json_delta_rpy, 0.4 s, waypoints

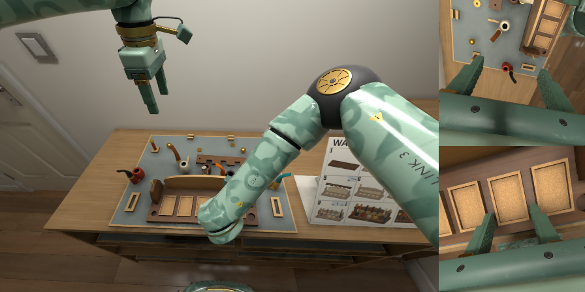R 336 5 52, 37 1 -93, 0 -100 -1, 51. L 497 165 365, 0 0 -100, -100 0 0, 78. Base. Camera 144 3 578, 68 2 -73, 3 -100 0

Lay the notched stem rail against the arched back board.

{"right": {"position": {"x": 101.5, "y": -30.8, "z": 112.7}, "rotation": {"roll": 0.9, "pitch": 8.6, "yaw": 0.2}}, "left": {"position": {"x": 0.1, "y": 0.0, "z": 0.0}}}
